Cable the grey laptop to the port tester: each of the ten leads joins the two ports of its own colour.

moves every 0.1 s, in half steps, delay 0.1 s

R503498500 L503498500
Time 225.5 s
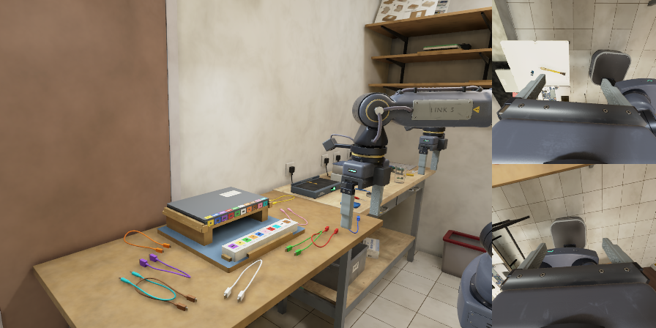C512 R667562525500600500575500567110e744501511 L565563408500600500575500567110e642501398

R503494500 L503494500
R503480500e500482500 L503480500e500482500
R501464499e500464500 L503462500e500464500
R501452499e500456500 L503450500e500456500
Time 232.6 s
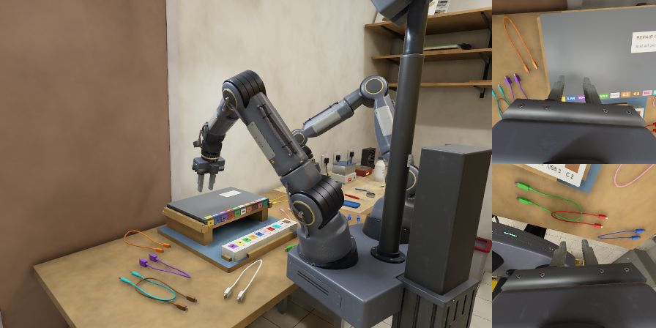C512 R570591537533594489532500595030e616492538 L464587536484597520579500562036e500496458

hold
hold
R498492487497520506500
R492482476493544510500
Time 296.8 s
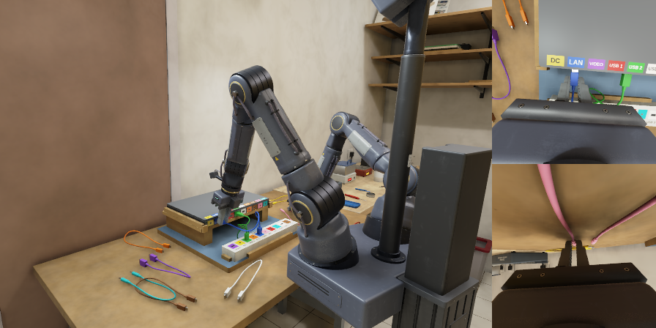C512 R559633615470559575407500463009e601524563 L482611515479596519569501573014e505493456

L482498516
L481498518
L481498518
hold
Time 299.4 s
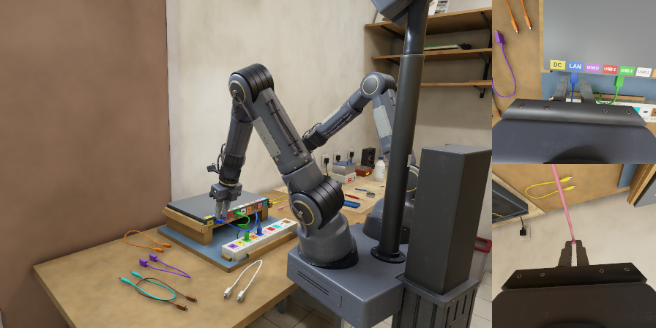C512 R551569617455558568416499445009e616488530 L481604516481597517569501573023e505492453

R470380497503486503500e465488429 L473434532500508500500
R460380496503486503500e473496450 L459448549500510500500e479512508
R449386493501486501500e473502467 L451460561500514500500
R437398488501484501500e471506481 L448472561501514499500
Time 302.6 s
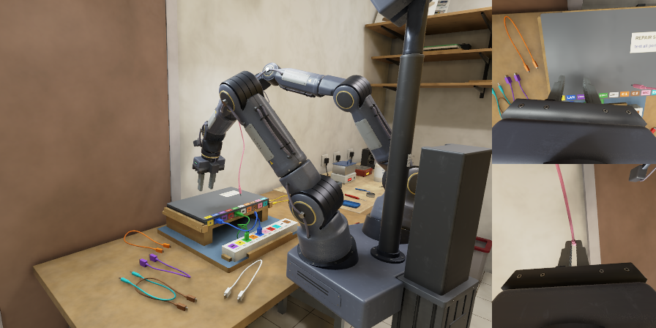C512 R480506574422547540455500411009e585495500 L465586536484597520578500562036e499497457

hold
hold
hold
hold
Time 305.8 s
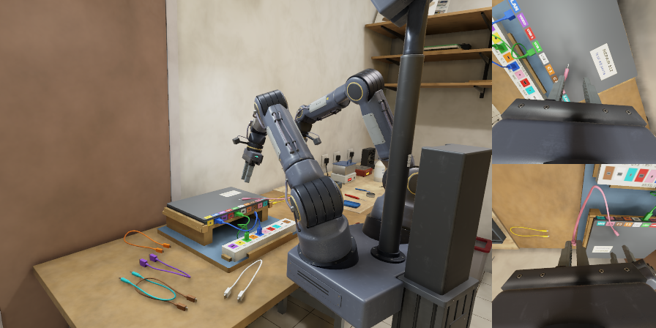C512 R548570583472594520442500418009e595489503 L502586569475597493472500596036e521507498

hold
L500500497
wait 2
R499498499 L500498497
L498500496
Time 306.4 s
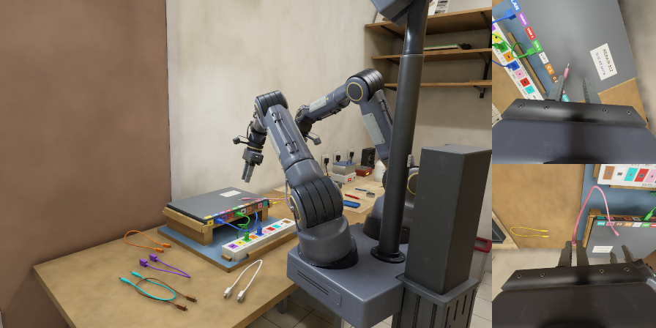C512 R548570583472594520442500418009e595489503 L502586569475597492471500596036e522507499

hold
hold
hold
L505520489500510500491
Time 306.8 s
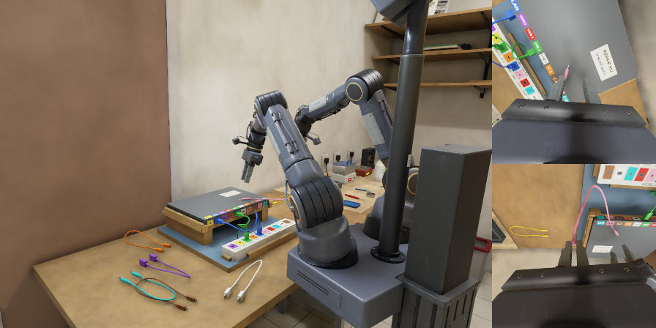C512 R547570583472594520442500418009e595489503 L502586569475597492471500596036e521507498

L511544480500522500500
L512560476500526500500
L511564477501526499500
L507552484501518499500
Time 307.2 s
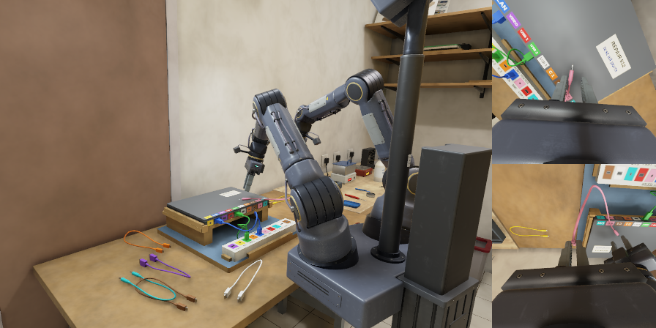C512 R547570583472594520442500418009e595489503 L504597565474597496486501599027e520506497

L503538491
L503520497e493510507
L501510499e493508504
Le497504503
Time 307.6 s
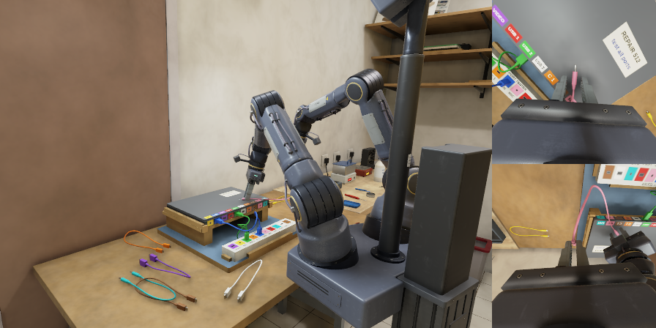C512 R547570583472594520442500418009e595489503 L504604564475597498492500600027e519507497

hold
L501498499500500500473
hold
hold
hold
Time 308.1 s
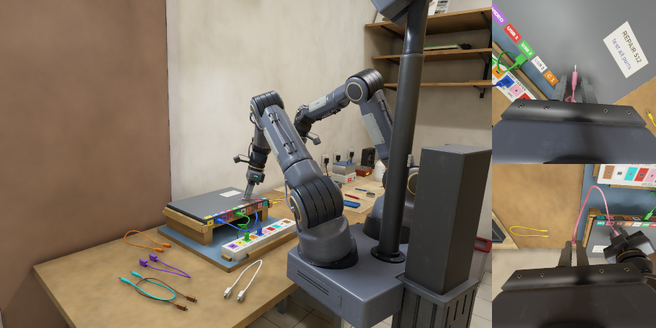C512 R547570583472594520442500418009e595489503 L504605564475597498492500600027e519507498

hold
hold
hold
hold
R510514469487516502500 L499478504501510501500
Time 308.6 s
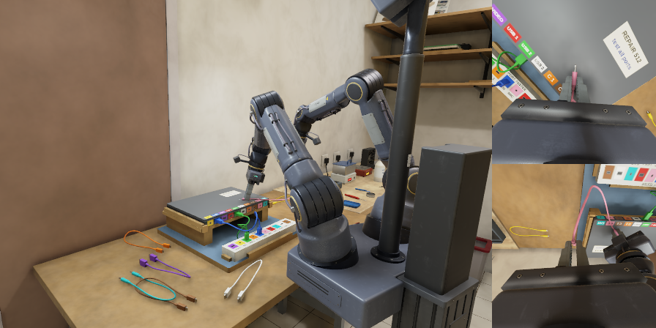C512 R547570583472594520442500418009e595489503 L504605564475597498492500600008e519507498

R519530439473534505500 L496462513501520501500
R527540413465546508500 L494468524500536500500
R528546400458554510500 L491488533500550500500
R525546397455558507500 L490498537500556500500
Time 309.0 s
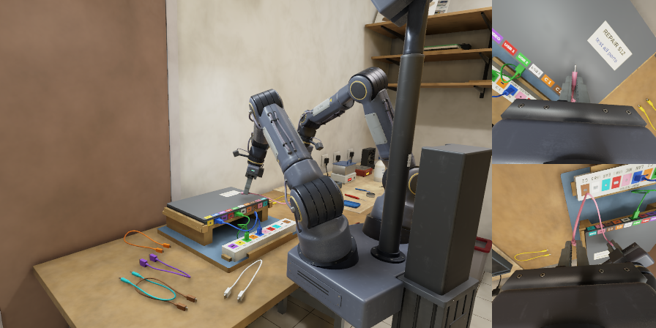C512 R551577569471595508423482438009e596488499 L503599568475597503513500599008e518506496

R518544396455558504500 L490500540500556500500
R508542398455556501500 L490498540500556500500
R501538402455556499500 L490496537501554501500
R490534406452556496500 L493498531501546501500
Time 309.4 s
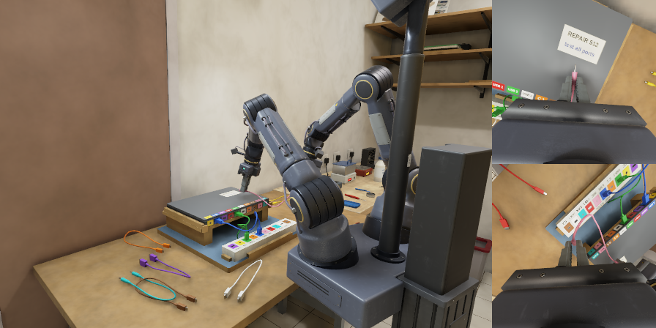C512 R554587547467594489407466486009e597488493 L500599577478597513553500585008e513510497

R477528413452554493500 L495498520500532500500
R457524426452554490500 L499498510500516500500
R434520438451554487500
R412518453451552485500e434544506
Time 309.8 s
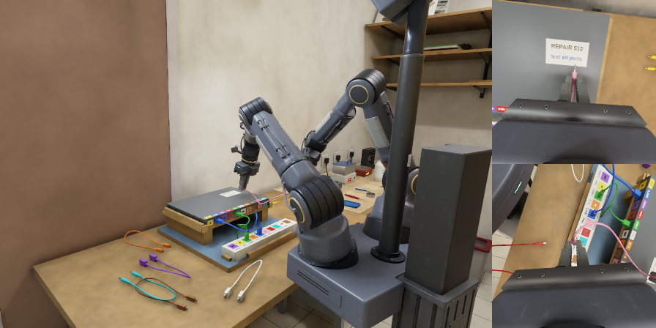C512 R546594529464588470410476537009e591491490 L499599581481597518568500573008e510513498

R401520468456548483500e428552515 L503498497500500500500
R417540483467534488500e433554528
R445558498480520495500e440552535 L501498499
R469558507490510499500
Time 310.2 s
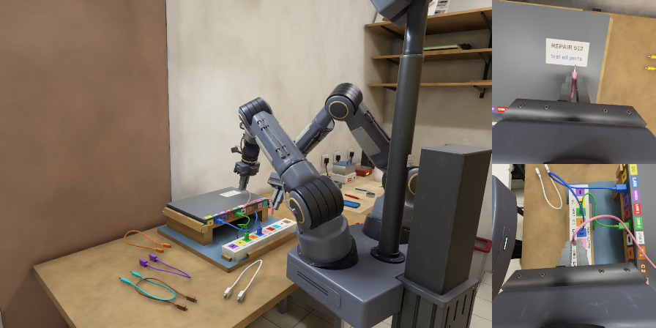C512 R527601523462582457425500566009e577501493 L499599581481597518568500573008e510513498

R486546509
R496528504
R499514501
hold
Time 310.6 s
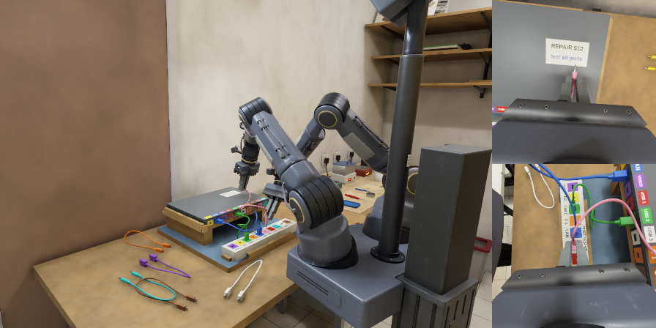C512 R524610525461581455427502568009e569509499 L499599581481597517568500573008e510513498

hold
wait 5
L506498500
hold
R503500500
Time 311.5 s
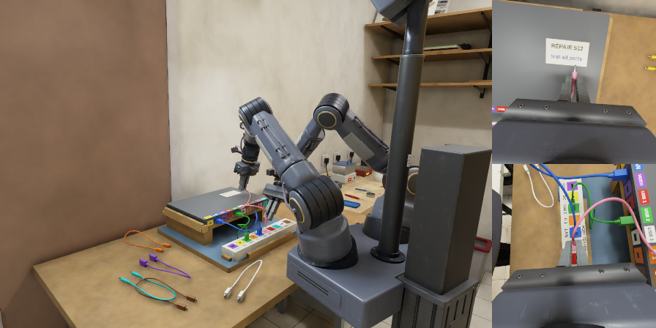C512 R524611525461581456427502568009e569509499 L499599581481597518568500573008e510513498

hold
hold
R499502499
R497506500
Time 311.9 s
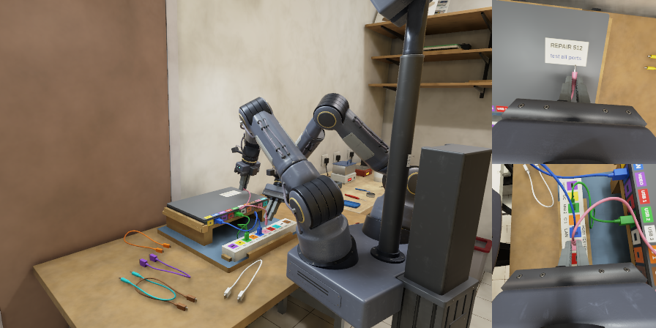C512 R524611525461581456427502568009e569509499 L500599581481597517568500573008e510513498

R497510500
R500514500
R501518499
R503518497
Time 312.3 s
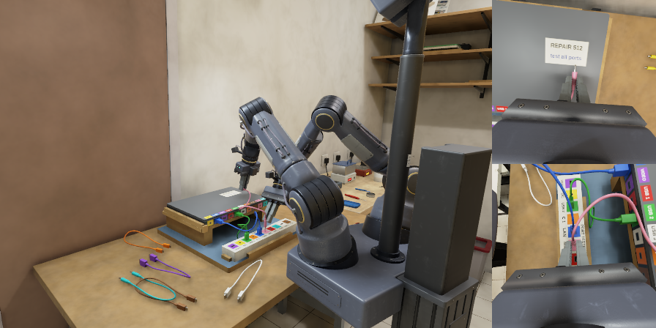C512 R523614525461581456427502568009e568511500 L500599581481597517568500573008e510513498

R501512499
hold
hold
R503508500
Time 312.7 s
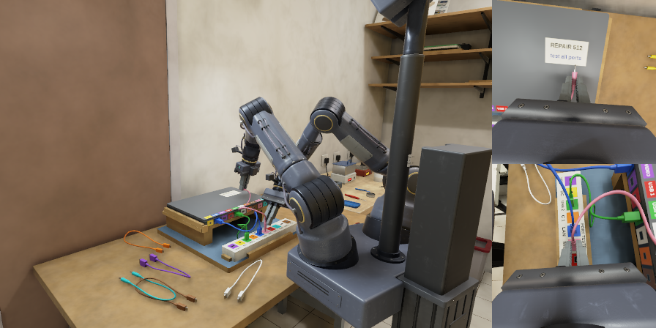C512 R523615525461580455427502568009e567512501 L500599581481597517568500573008e510513498

R503514500
R503518500501502499500
R504518501
R504524501
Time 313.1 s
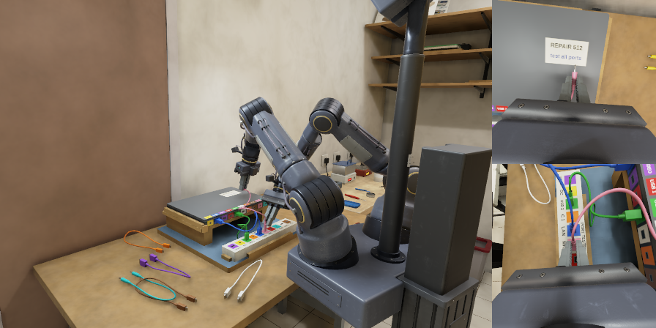C512 R523617525460580455427502568009e566513502 L500599581481597517568500573008e510513498

R504526501
hold
hold
R503510500503500497500
R501502499501500499512
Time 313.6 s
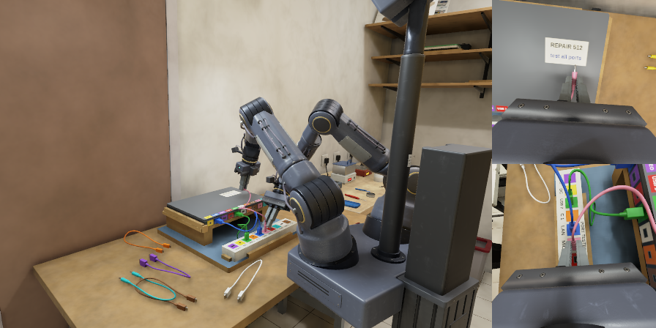C512 R523618525459579454427502568009e566513503 L500599581481597517568500573008e510513498

R501500499
hold
hold
L501498499
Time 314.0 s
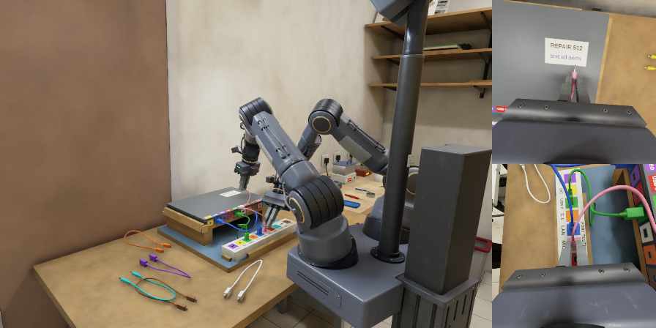C512 R523618525460579454427502568009e566513503 L500599581481597517568500573008e510513498

hold
hold
hold
R503492500499500501500e499502499
R510464507e513484495
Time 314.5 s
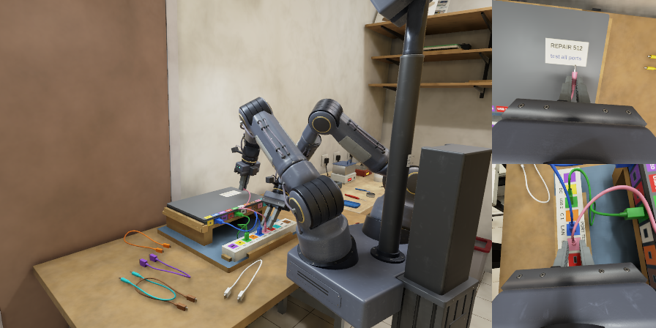C512 R523618525460580455427502568021e566513502 L499599581481597517568500573008e510513498

R523434513501498501500e529462492
R547418511510484504500
R575422502519468504500
R599450485528450505500
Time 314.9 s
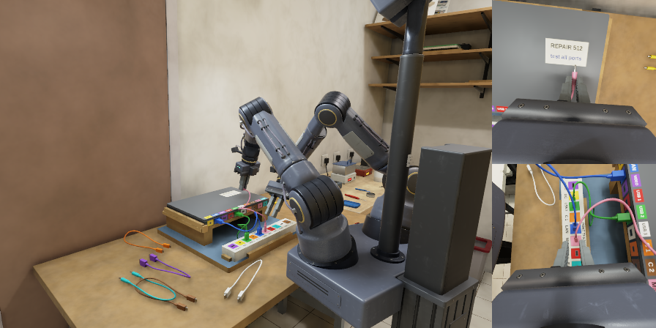C512 R528606528461580455424499565021e572506500 L499599581481597517568500573008e510513498

R611486472536436509514
R608502470537428510500
R595506474534426507500e544472462
R574512482531424505500e527486468
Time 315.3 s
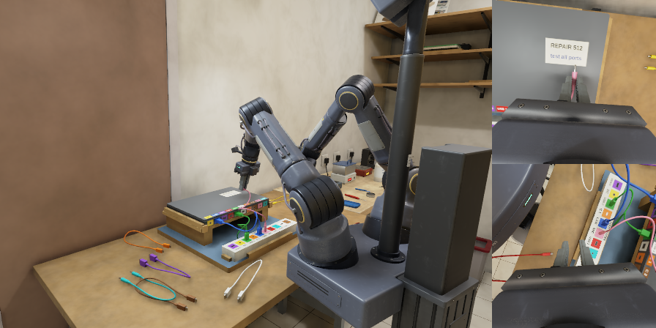C512 R550600523474589462404482524025e586494492 L500599581481597517568500573008e510513498

R556518487528422502500
R535524495525424499500
R524526501524422498500
R517530502521422498500
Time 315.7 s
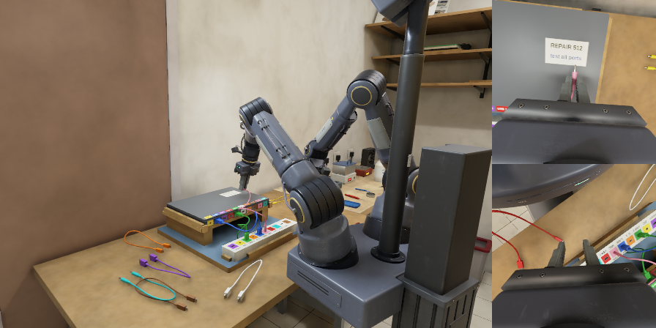C512 R563604520492596472409481464035e590492486 L500599581481597517568500573008e510513498

R516534504520422497500
R519542504517422494500
R520548502514424491500
R517546502510436493500
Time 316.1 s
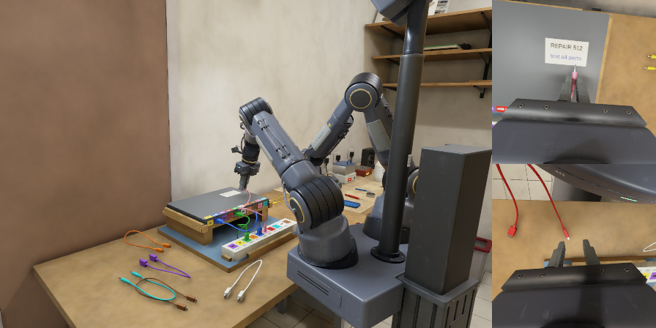C512 R566611521508599486445493417035e587494484 L500599581481597517568500573008e510513498

R514538500507452493500
R511524500504470496500
R506512500501484499500
hold
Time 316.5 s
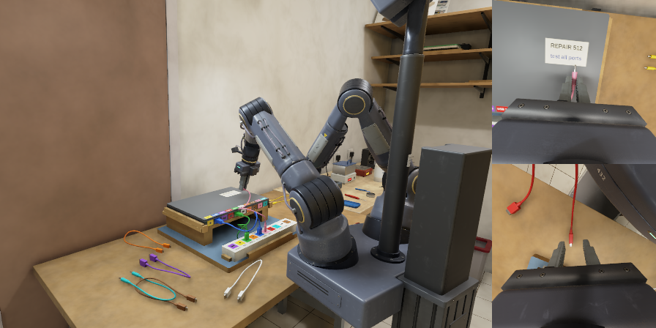C512 R569620522516599496480500402035e582498483 L499599581481597517568500573008e510513498

R503500500
hold
hold
R506518503501510499490
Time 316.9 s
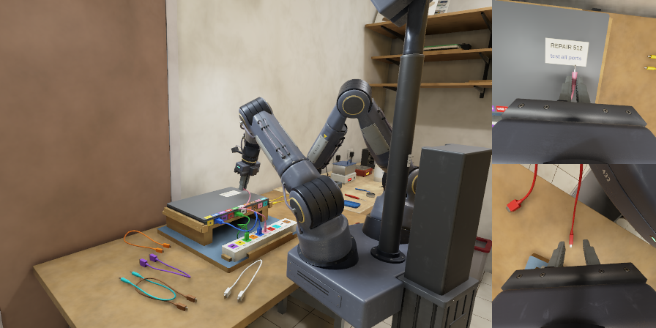C512 R569621522517599497483500401035e581499484 L500599581481597517568500573008e510513498

R509538505501520499500
R506548505500522500500
R504548504499518501500
R504538501499512501500
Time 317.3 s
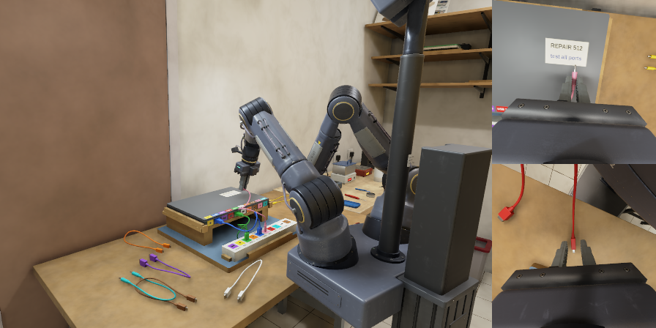C512 R570629523517598495470500405025e575503487 L499599581481597517568500573008e510513498

R503526500
R503514500
R501508499
hold
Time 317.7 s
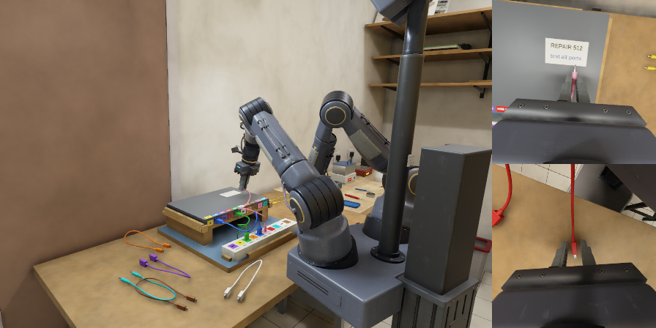C512 R570634523516598494467500406025e571507492 L500599581481597517568500573008e510513498

hold
R503498500501500501475
hold
R501498499500500500500
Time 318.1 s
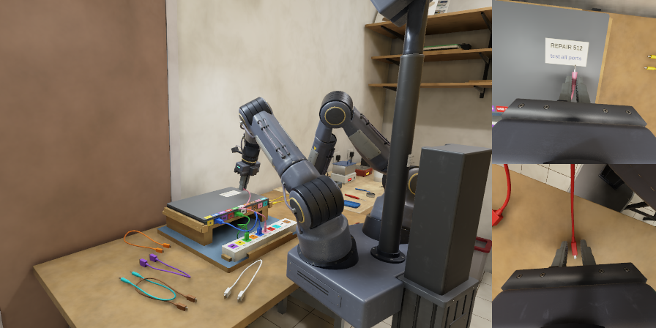C512 R571635523516599494467500406025e571507492 L500599581481597517568500573008e510513498

hold
hold
hold
hold
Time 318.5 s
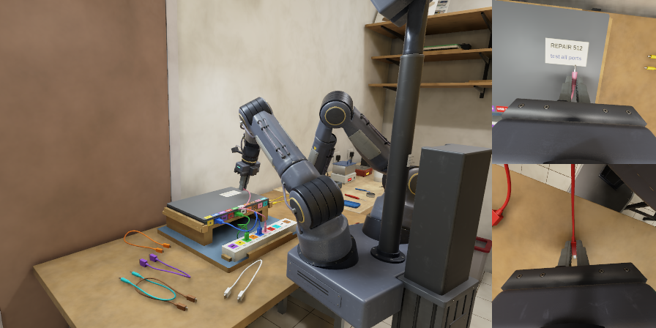C512 R570634523516599494467500406009e571507492 L500599581481597517568500573008e510513498

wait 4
R500498500500498500500
R484492502500484500500
R469484504500468500500
R474488495500454500500
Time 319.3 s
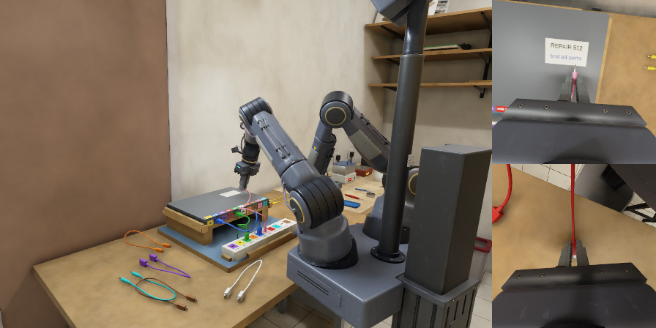C512 R569634523517598495472500404009e571507491 L500599581481597517568500573008e510513498

R487494482500442500500e506498470
R494498475501438501500e506502456
R495498473501438501500e507502457 Le493506499
R488504472500440500500e504508457
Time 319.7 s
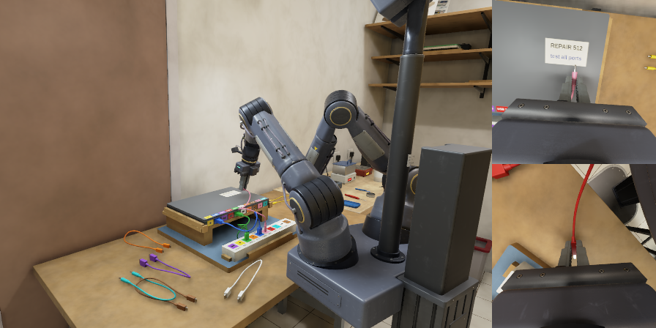C512 R565632521517598502513500401009e572507484 L500599581481597517568500573008e510513498

R478508471500446500500e500512465 L506500497
R478510477500464500500 L521498481
R485506486500484500510 L538496465
R493502493500494500507 L556494451
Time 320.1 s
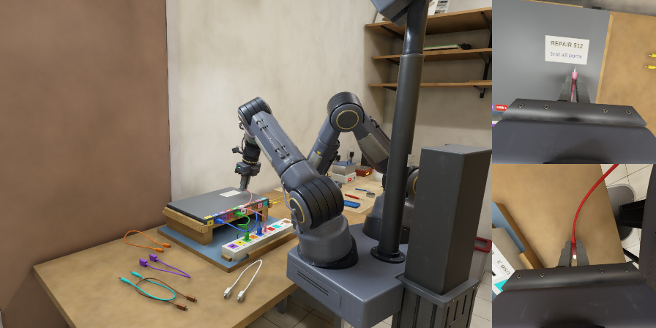C512 R560634515515598509549500413009e573508476 L501599579481597517568500573008e510512497

L567494440
R503500500 L569494438
R503500500496500504500 L570496437
R501502499485500522500 L569500438
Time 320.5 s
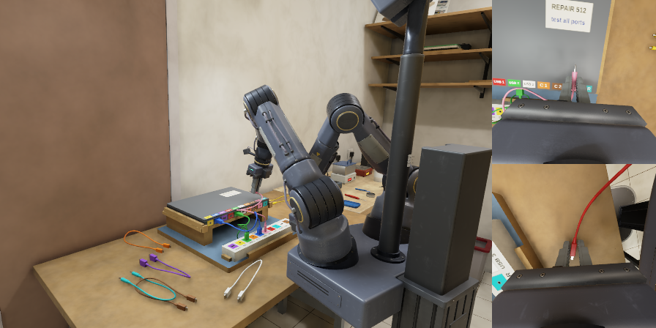C512 R559634514515598509551500414016e572509476 L514598567481597518568500573008e514503490

R501502499477500539500 L562504443
R503498503479500537500e540456674 L543512463
R503494503484502529500 L521522484
R501496499485500525500 L508526491e495512514
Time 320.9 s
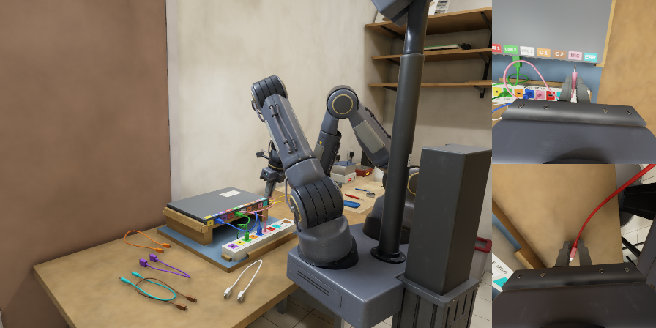C512 R559635514494600496551500414016e578500503 L526600556481597518568500573008e519497485

R503496497485500522500 L507526493
R503496500485500522500 L506524497
R501498499487500523500e582550656 L504518498
R501498499487500523500 L500514500
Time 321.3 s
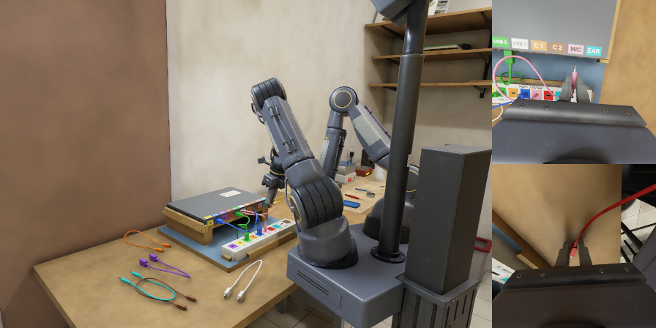C512 R559634514474595485551500414016e596506545 L528606555481597517568500573008e519499488

R501496499485500522500 L497514500
R501496499484500523500 L497514500
R501498499481500529500 L499510499
R501498499480502533500 L500506500
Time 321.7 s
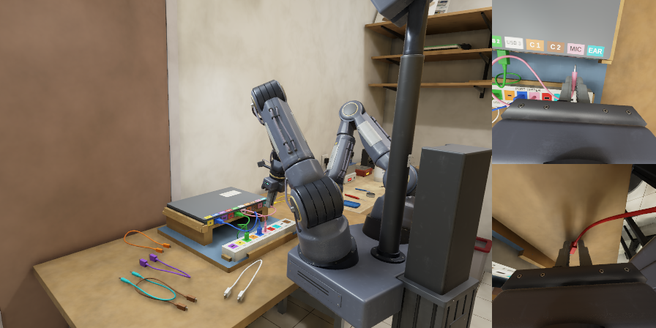C512 R559633515460589476551500414016e610516562 L527609555481597517568500573008e519500489

R501498499477502536500
R501498499476500540500 L501500499
R501498499476500540500
R501498501484502526500 L500500497
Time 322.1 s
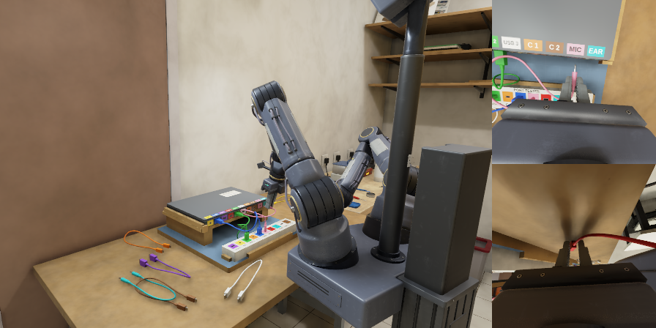C512 R559633514438569463551500414016e641545578 L527610555481597517568500573008e519501490

R500498500493502510484
hold
hold
hold
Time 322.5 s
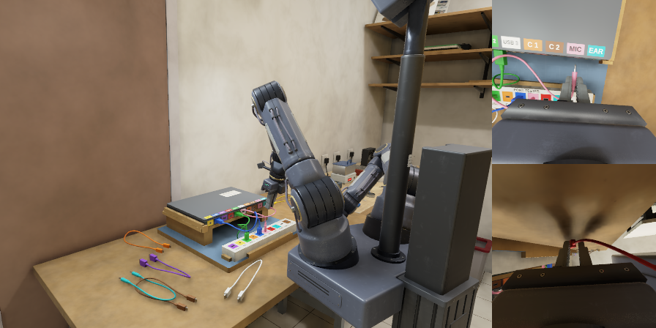C512 R559633515430559459551500414016e654558578 L527610555481597517568500573008e519501490

hold
hold
hold
hold
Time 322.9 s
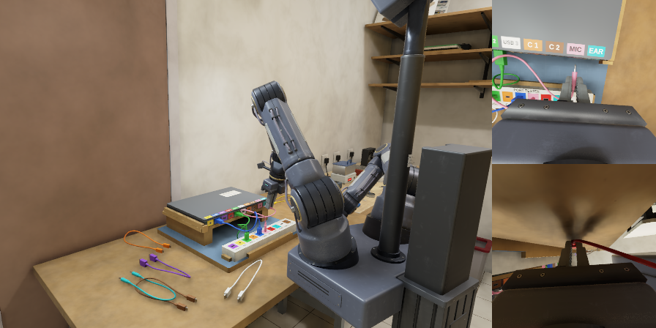C512 R559633515430559459551500414009e654557578 L527610555481597517568500573008e519501490

hold
hold
L499498499
L497498497
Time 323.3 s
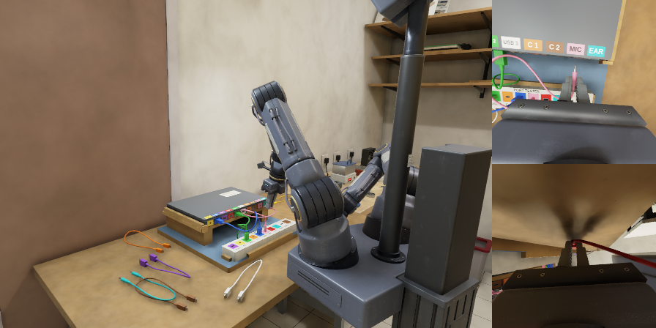C512 R559633515430559459551500414009e654558578 L527610555481597517568500573008e519501490

hold
hold
hold
L493500502
L486502506
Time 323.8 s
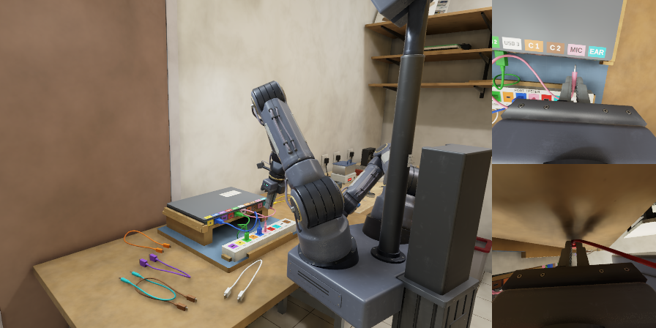C512 R559633515430559459551500414009e654558578 L527610555481597517568500573008e519501490

L485500510
L483498512
L490500507
L496500502
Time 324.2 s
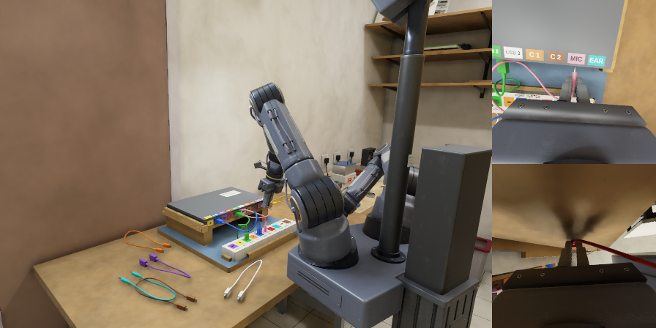C512 R560633515430559459551500414009e654557578 L524610558481597517568500573008e517502491

hold
hold
L494498503
L490498507
L489498509
